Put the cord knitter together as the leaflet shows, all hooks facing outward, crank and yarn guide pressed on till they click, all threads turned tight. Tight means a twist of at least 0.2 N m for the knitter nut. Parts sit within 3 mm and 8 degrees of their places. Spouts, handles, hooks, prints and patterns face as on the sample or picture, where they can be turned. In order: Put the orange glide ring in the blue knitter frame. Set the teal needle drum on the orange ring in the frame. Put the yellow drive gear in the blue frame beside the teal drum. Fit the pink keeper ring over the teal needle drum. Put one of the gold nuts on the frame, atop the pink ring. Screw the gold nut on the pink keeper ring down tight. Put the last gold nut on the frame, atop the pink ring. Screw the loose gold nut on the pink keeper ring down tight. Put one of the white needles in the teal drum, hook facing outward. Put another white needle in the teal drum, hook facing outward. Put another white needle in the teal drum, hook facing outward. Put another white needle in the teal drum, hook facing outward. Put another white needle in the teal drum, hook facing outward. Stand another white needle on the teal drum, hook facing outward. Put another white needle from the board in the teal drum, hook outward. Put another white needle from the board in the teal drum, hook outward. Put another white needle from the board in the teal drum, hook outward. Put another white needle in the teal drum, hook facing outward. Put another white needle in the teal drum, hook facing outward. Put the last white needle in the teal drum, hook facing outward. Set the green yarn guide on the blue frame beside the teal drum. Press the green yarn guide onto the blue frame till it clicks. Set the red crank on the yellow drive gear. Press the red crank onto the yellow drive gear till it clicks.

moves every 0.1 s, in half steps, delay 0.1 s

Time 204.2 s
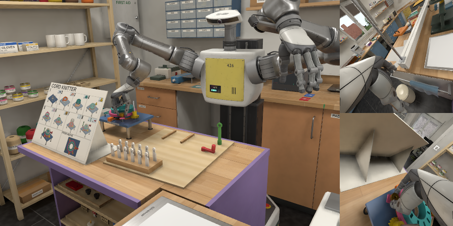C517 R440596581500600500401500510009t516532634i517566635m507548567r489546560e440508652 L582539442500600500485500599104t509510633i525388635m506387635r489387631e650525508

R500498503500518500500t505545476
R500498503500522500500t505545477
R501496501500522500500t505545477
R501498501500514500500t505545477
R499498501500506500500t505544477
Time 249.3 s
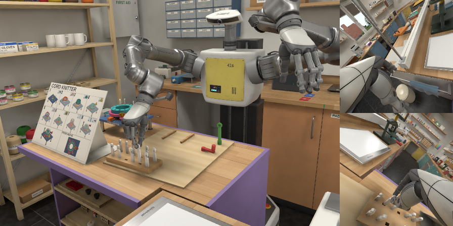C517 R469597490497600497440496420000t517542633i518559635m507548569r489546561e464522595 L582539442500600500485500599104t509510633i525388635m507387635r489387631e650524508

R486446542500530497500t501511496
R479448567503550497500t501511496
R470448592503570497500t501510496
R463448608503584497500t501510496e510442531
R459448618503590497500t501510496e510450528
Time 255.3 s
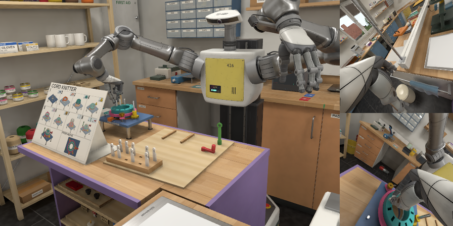C517 R429587609505600505565493575000t517540634i518561635m507549567r489546560e438512659 L582538442500600500485500599104t509510633i525388635m507387635r489387631e650525508

Rt500498500i500502500
hold
Rt500498500m500500502r500499503
Rt500498500i499501500m500497505r500498506
R501494501i499501500m500499507r500497507
R501486501i499502500r500499505
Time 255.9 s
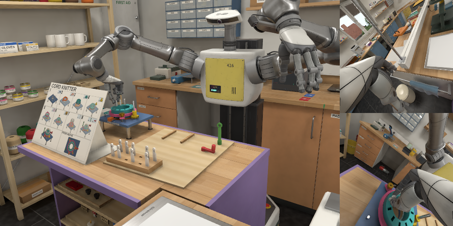C517 R429587609505600505565493575001t516537634i517563635m507547571r489545564e438512659 L582538442500600500485500599104t509510633i525388635m506387635r489387631e650525508

R501476501500498500500m500501504r500500503
R503466500r500500503
R508468488499490499500m499500502e508484480
R516480471499474499500m499500502r500500502
R528490447497456500500t500499500m500500502
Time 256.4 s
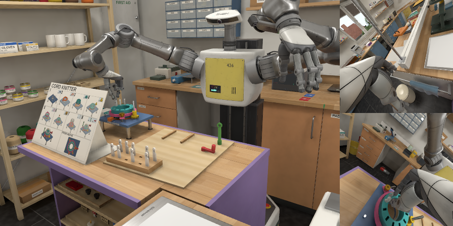C517 R430581607505600505561493579003t516537634i517565635m507547576r489544570e439510659 L582538442500600500485500599104t509510633i525388635m507387635r489387631e650525508

R539496422496436499500m500500502r500500501
R549498403493422499500m500500502
R555498393494412500500m500500502e538482394
R558496390494408500500e547480393
R556496389494408500500e549484403
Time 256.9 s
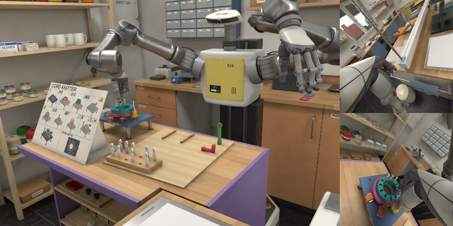C517 R441580582503600504497497600004t516536634i517565635m507547580r489544571e445506637 L582539442501600500485500599104t509510633i525388635m507387635r489387631e650525508

R556498389494408500500e550486413
R555500390493408502500e551488424
R554502389493406502500e548490433
R554506389494406500500e544496440
R554516389494406500500e538504448
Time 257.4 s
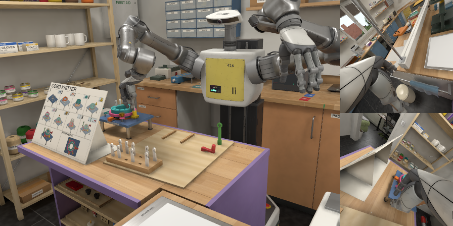C517 R456581551501600502421500562004t516536634i517565635m507547580r489544571e458502615 L582539442500600500485500599104t509510633i525388635m507387635r489387631e650525508

R554526389493408502500
R554532389493408502500
R554534389494406503500
R552534390494406503500
R552534390493406502500
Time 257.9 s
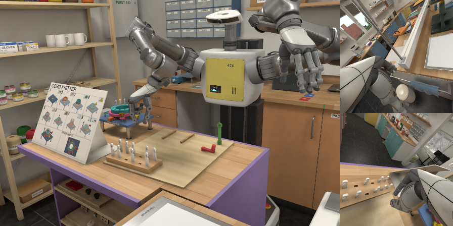C517 R471589520499600501402499479004t516536634i517565635m507547580r489544571e467505602 L582539442500600500485500599104t509510633i525388635m507387635r489387631e650525508

R547534399493414502500
R539532414494426503500
R529526437496446502500
R517514461494466500500e499530486
R506506481496482499500e500518492
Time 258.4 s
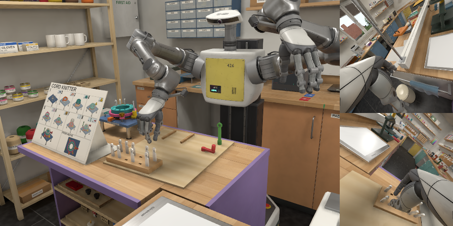C517 R482597497497600499436497423004t516536634i517565635m507547580r489544571e468517594 L582539442500600500485500599104t509510633i525388635m507387635r489387631e650525508

R500502494496492499500e498510496
hold
R497498503499500499500
R499498501
hold
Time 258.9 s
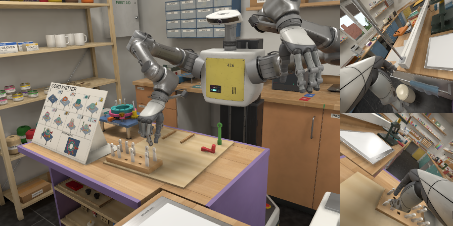C517 R483598495498600497441496420004t516536634i517565635m507547580r489544571e468518594 L582539442500600500485500599104t509510633i525388635m507387635r489387631e650524508

hold
hold
hold
R497498506
hold
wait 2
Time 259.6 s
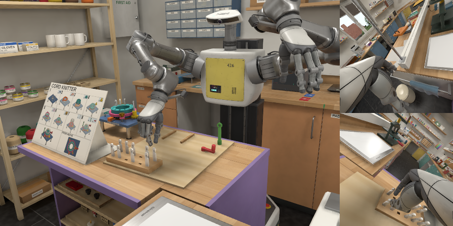C517 R483598495498600497440496420004t516536634i517565635m507547580r489544571e468518594 L582539442500600500485500599104t509510633i525388635m506387635r489387631e650524508

R499502504500498500500
R500510506500496500500
R502520504
R500526503
R500522503
R500514503
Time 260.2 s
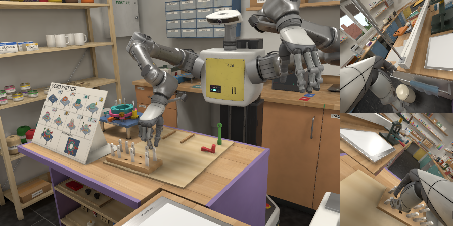C517 R483602495498600497442496419004t516536634i517565635m507547580r489544571e467520593 L582539442500600500485500599104t509510633i525388635m506387635r489387631e650524508

hold
hold
hold
Rt500502500i500498500
Rt500504500i500496500
hold
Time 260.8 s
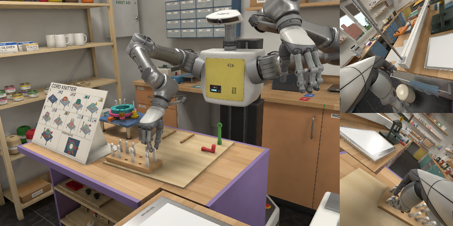C517 R483604495498600497442496419003t516536634i517565635m507547580r489544571e467521593 L582539442500600500485500599104t509510633i525388635m506387635r489387631e650524508

Rt500499500i500499500
Rt500504499i501496499m500500499r500500499
Rt500500501i500499500m500500501r500500501
Rt500499500i500501500r500500501
Rt500504499i500496499m500500499r500500499
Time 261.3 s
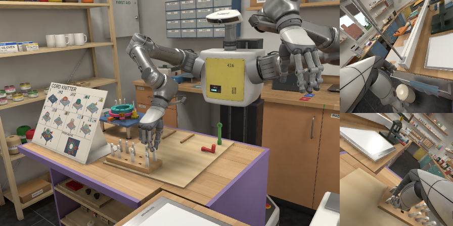C517 R483604495498600497442496419000t517540634i518560635m507547580r489544571e467521593 L582539442500600500485500599104t509510633i525388635m506387635r489387631e650524508

Rt501511497i502490497m500500496r500500497
Rt501513496i502488496r500500497
Rt501511496m500500497r500500497
Rt501511496i502489496m500500497r500500497
Rt501510496m500500497r500500497
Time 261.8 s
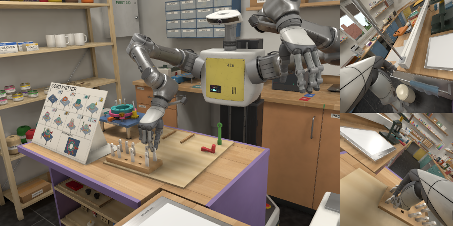C517 R483604495498600497442496419000t517542634i518559635m507547576r489544568e467521593 L582539442500600500485500599104t509510633i525388635m507387635r489387631e650524508

Rt501510497m500500497r500500497
Rt500511497m500500497r500501497
R500496503t501511497m500500497r500501497
R500488503t501511496m500500497r500501497
R500476503
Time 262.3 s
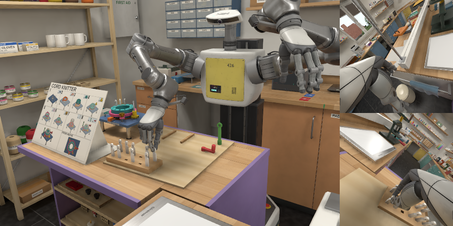C517 R483604495498600497442496419000t517541634i519559635m507547572r489544563e467521593 L582539442500600500485500599104t509510633i525388635m506387635r489387631e650524508

R499464504t501510496m500501497r500501498
R499454504
R499450507500502500500
R498450514500512500500
R493448526499528499500
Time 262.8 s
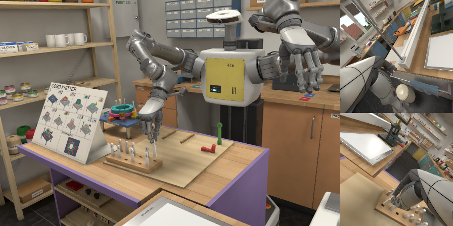C517 R482595495498600496441496419000t517541634i519559635m507548568r489546560e467516595 L582539442500600500485500599104t509510633i525388635m507387635r489387631e650524508

R486448542499546499500
R481448556500564497500
R479450567500578497500
R476450576498586496500
R475450577500590494500e526470502
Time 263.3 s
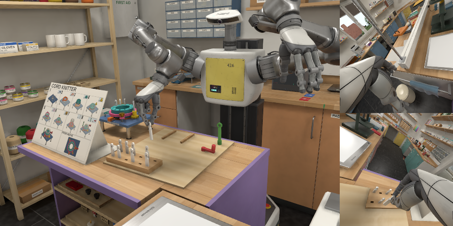C517 R479581507498600496411497455000t517541634i519559635m507548568r489546560e471505598 L582539442500600500485500599104t509510633i525388635m507387635r489387631e650524508

R473450579503592494500
R475448577504592496500
R475448577503590497500
R475454580501590496500e505486507
R472462580503592494500e502484510
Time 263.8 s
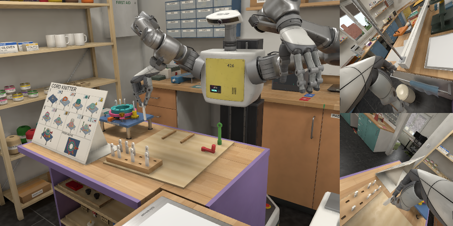C517 R472568527500600495407501536000t517541634i519559635m507548568r489546560e474498602 L582539442500600500485500599104t509510633i525388635m506387635r489387631e650525508

R473472579503592494500e500486511
R473486579503592494500e485498516
R473494579503592494500e464512524
R472500580503592494500e449518535
R472502580504590493500e444518546
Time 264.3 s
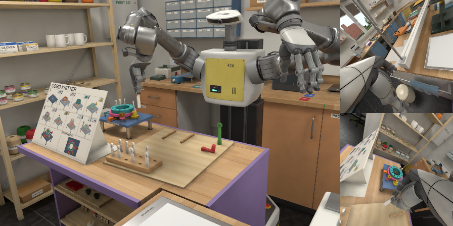C517 R466562547501600495466505594000t517541634i519558635m507548568r489546560e470494609 L582539442500600500485500599104t509510633i525388635m506387635r489387631e650525508

R472500580504592493500
R472500580503592494500
R472500580503592494500
R474500582502592491500
R475500580502592491500e445522610
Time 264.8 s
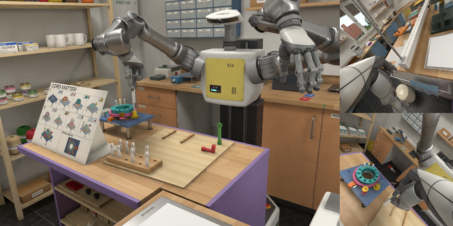C517 R458562568501600496547503588000t517541634i519558635m507548568r489546560e454496628 L582539442500600500485500599104t509510633i525388635m506387635r489387631e650525508

R473500579504592493500e448530621
R473500579504592493500e454538632
R472500580503592494500e463546643
R473500579501590493500e476550647
R476506579502590491500e492550648
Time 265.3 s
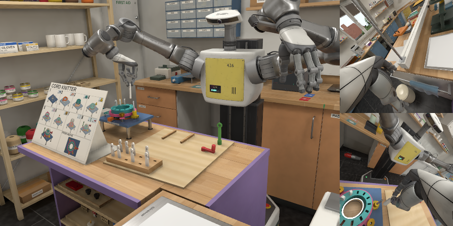C517 R452562588503600496597498522000t517541634i519558635m507548568r489546560e442504664 L582539442500600500485500599104t509510633i525388635m506387635r489387631e650525508

R476516579504590493500
R479532570503582494500t503511497i501489496r500501500
R483548560503570494500
R486550544503550497500
R493534526501532499500
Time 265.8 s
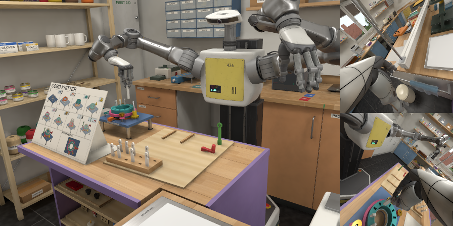C517 R445569607505600495585493447000t517541634i518559635m507548568r489546560e444517701 L582538442500600500485500599104t509510633i525388635m507387635r489387631e650525508

R499518513501516499500t503510496i501490496
R500508508501508499500t503509497
R502502504t503509497i501491497
Rt503510497i501490497
R501498501t503511496i502490496
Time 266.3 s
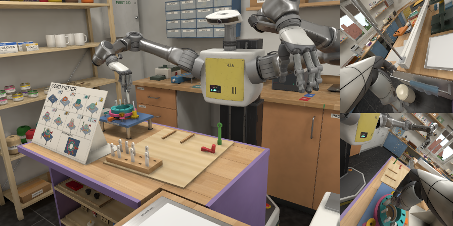C517 R444574611506600496574493434000t517541634i518558635m507548568r489547560e446521708 L582538442500600500485500599104t509510633i525388635m506387635r489387631e650525508

Rt503511497i502489496
Rt503510497i502490496
hold
Rt503510497
R506498500t503509497i501491497
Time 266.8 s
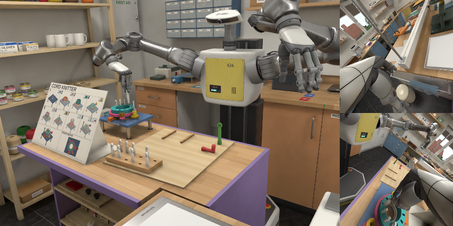C517 R444575611506600496575493434000t517541634i518558635m507548568r489547560e446521708 L582538442500600500485500599104t509510633i525388635m506387635r489387631e650525508

Rt503508497i501492497
Rt503508497
Rt503508498
Rt503510497i501490496
Rt504512496i502489496
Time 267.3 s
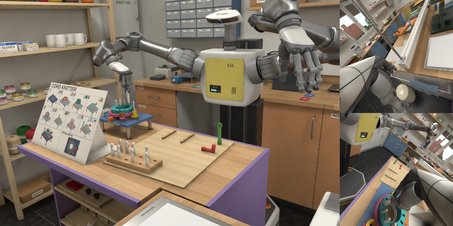C517 R444574611506600496575493434000t517541634i518558635m507548568r489547560e446521708 L582538442500600500485500599104t509510633i525388635m507387635r489387631e650525508

R503500500497500497500t504512496
R503502500496498496500t504511496
R501508501t503510497
R501514501t503510497i501490496
R503514503t503510497
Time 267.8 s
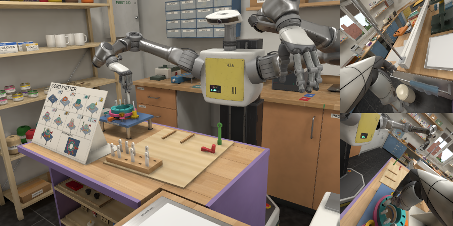C517 R444575611508600494575490435000t517541634i518559635m507548568r489547560e446521708 L582538442500600500485500599104t509510633i525388635m506387635r489387631e650525508

R503508503t503510497
R501502501t503510497
R501500501t503510497
Rt504510497
Rt503510497
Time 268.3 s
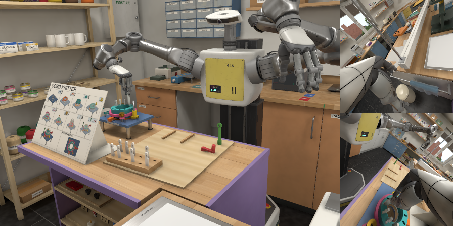C517 R444578611508600494575490435000t517541634i518558635m507548568r489547560e446521708 L582538442500600500485500599104t509510633i525388635m507387635r489387631e650525508

Rt503510497
R501506501t503510497
R501516501t503510497
R501528501t503510497
R501534501t503510497
R501530501t503510497
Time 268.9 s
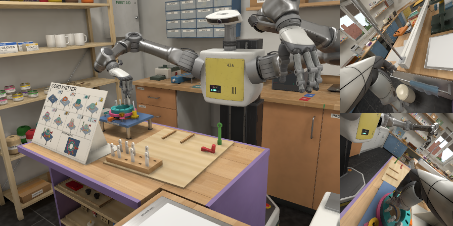C517 R444583611508600494575490435000t517541634i518558635m507548568r489547560e446522707 L582538442500600500485500599104t509510633i525388635m507387635r489387631e650525508

R503522503t503510497
Rt503510497
R501502501t503510497
Rt503509497
Rt503509497
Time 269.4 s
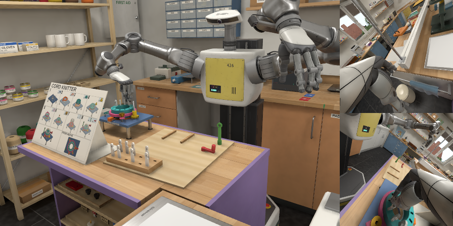C517 R444587611508600494575490435000t517541634i518559635m507548568r489547560e445522707 L582538442500600500485500599104t509510633i525388635m506387635r489387631e650525508

Rt502507498i501493498
Rt501502499i500498499
Rt500499500i500501500
hold
Rt500499500
Rt500498500i500501500
Rt500497500i500502500
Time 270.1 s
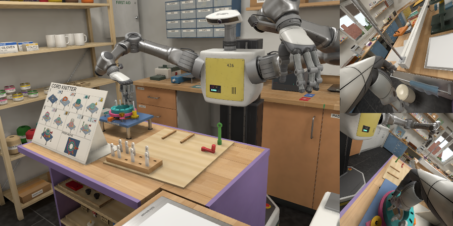C517 R444587611508600494575490435000t517540634i518560635m507548568r489547560e445522707 L582538442500600500485500599104t509510633i525388635m507387635r489387631e650525508

Rt499496500i499503499
hold
Ri500501500
R501496501t499497501
R501484501
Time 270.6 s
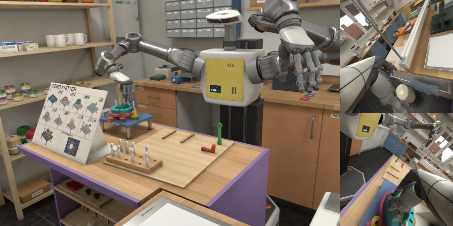C517 R444587611508600494575490435001t517538633i517563634m507548568r489547560e445522707 L582538442500600500485500599104t509510633i525388635m507387635r489387631e650525508

R501468501
R503456497499494501500m500500501r500499501
R504454490499486501500t500501500i499501500m500500502r500498505
R507470474499470501500m500499508r500497507e478490450
R510488457497450503500m500499505r500498507e467486415
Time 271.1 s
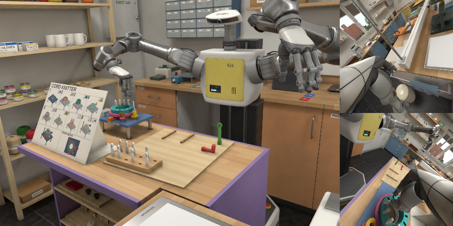C517 R445579610507600494578490438004t516536634i517563635m507548569r489545562e445521706 L582538442500600500485500599104t509510633i525388635m506387635r489387631e650525508

R509500440496430504500i500501500m500497505r500499506e461480380
R511498429493418507500m500498504e465480356
R515498424495410509500e474484343
R517498423495408509500r500500501e486490338
R515498424495406509500m500501502e499494339
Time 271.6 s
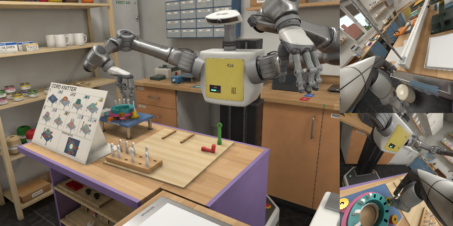C517 R447577593507600494600493500002t516537634i517565635m507545577r489543571e437517675 L581539442501600500485500599104t509510633i525388635m507387635r489387631e650525508

R514498423495406509500e514496344
R514498423496408510500e525498349
R514498423496408510500t500499500m499501501e535498361
R514498423496406510500m499501501e547492369
R514498423496406510500e562476380
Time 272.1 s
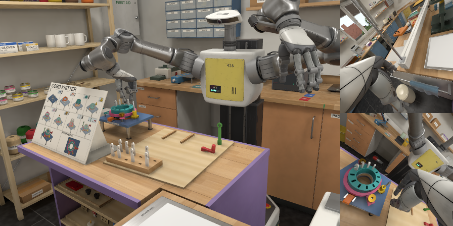C517 R450578572506600494564501577003t516536634i517565635m507546579r489543571e441515636 L582539442501600500485500599104t509510633i525388635m507387635r489387631e650525508

R514498423496406510500e575462392
R513496424496406510500e574466408
R511496426496406510500e565478424
R510498425496406510500e557486438
R510500425495406509500e549486453
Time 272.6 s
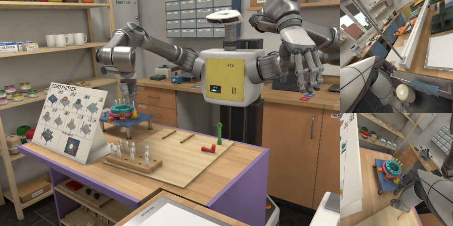C517 R454578551504600496481505598004t516536634i517565635m506547580r489543571e458508610 L582539442500600500485500599104t509510633i525388635m506387635r489387631e650525508

R510504425496406507500
R508512423496406507500
R510522425495406509500
R510528425495406509500
R510532425496406507500
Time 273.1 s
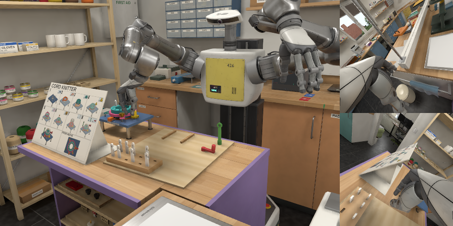C517 R458581529502600497413503549004t516536634i517565635m506547580r489543571e467506601 L582539442500600500485500599104t509510633i525388635m507387635r489387631e650525508

R508534423497406506500
R507534425497404506500
R510534425496404504500
R508534429496408504500
R507530436496418504500
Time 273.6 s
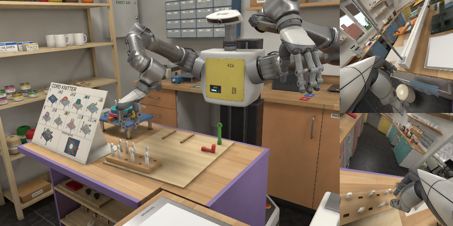C517 R461591508499600499407499463004t516536634i517565635m506547580r489543571e465512599 L582539442500600500485500599104t509510633i525388635m506387635r489387631e650525508

R505526447496434504500
R503518465496454502500
R499510480494472500500
R498504493496486499500
R499498499
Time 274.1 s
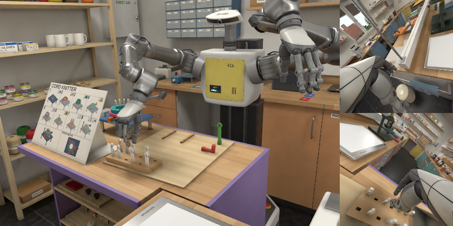C517 R463598495497600498439497421004t516536634i517565635m506547580r489543571e461522599 L582539442500600500485500599104t509510633i525388635m507387635r489387631e650525508

hold
hold
hold
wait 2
R497498506
hold
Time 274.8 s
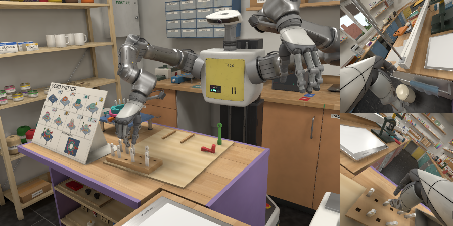C517 R462598495498600497441496420004t516536634i517565635m506547580r489543571e460522599 L582539442500600500485500599104t509510633i525388635m506387635r489387631e650525508

hold
hold
R499504504499498501500
R499510504
R499520504500498500500
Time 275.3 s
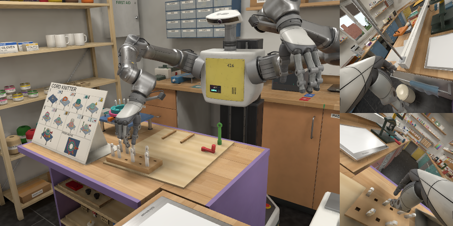C517 R462599495497600496441495419004t516536634i517565635m506547580r489543571e460522599 L582539442500600500485500599104t509510633i525388635m506387635r489387631e650525508

R500526503
R500522503
R500514503
hold
hold
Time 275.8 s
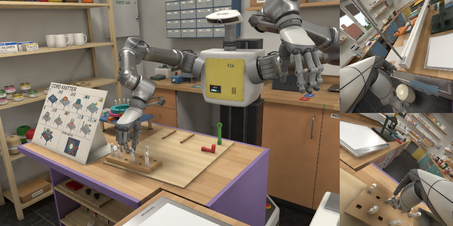C517 R462604495497600497442496419004t516536634i517565635m506547580r489543571e459525599 L582539442500600500485500599104t509510633i525388635m507387635r489387631e650525508

hold
R500498503t501503500i500498500
Rt501505500i500497500
Ri500497500
Ri500496500
Rt500503499i500497499
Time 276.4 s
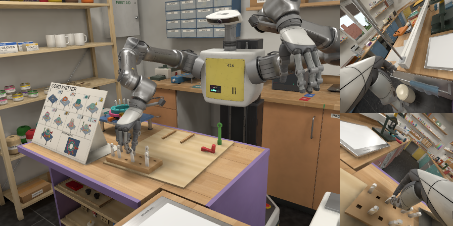C517 R462604495497600497442496419000t517540634i517562635m506547580r489543571e459525598 L582539442500600500485500599104t509510633i525388635m507387635r489387631e650525508

Rt500501500i500500501
Ri500499500
Rt500505498i501494498m500500499r500500499
Rt501511497i502488496m500500496r500500497
Rt501512496
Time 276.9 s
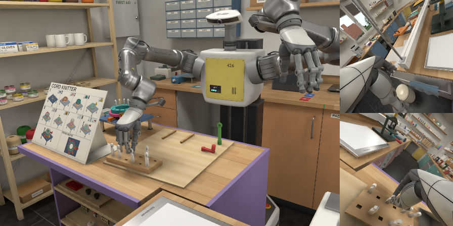C517 R462604495497600497442496419000t517541634i517560635m506547579r489543571e459525598 L582539442500600500485500599104t509510633i525388635m507387635r489387631e650525508

Rt501512496i502489496m500500497r500500497
Rt501511496m500500497r500500497
Rt501509497i502491497m500500497r500500497
Rt500509497i501492497m500500497r500500497
Rt501508497m500500497r500501497
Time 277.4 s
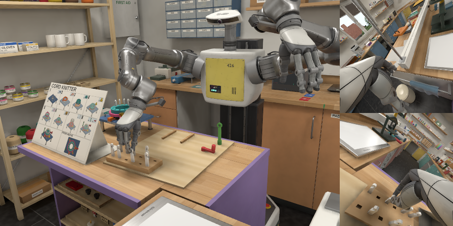C517 R462604495497600497442496419000t517542634i518560635m506547574r489543565e459525598 L582539442500600500485500599104t509510633i525388635m507387635r489387631e650525508

R500494503t501508497i501493497m500500497r500501497
R500488503t500508497m500500497r500501497
R500476503t501511497i502491497m500500497r500501498
R500462503t501511496i502489496m500501497r500501499
R500454506t501512496r500502499
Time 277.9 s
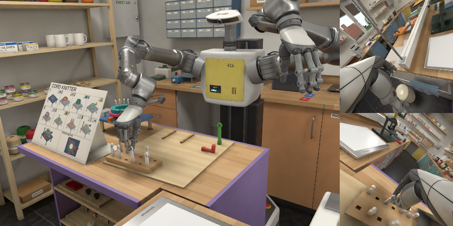C517 R462601495497600497442496419000t517543634i518560635m507548569r489545561e459524599 L582539442500600500485500599104t509510633i525388635m507387635r489387631e650525508

R500450506t501511496i501488496
R499448513500506500500t501511497
R497448527500518500500t501511497
R495448553500534497500
R493448581501552496500t501508497i501492497
